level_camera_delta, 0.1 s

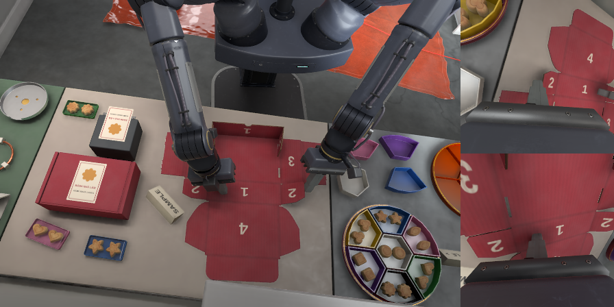R 37 795 262, 33 93 -15, 94 -34 0, 0. L 271 769 266, -22 89 -41, -96 -28 -7, 0. Base. Camera 811, 7 90 42, 100 -7 0

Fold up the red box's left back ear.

R502506501500499500500 L478487502501502511501 B500500500
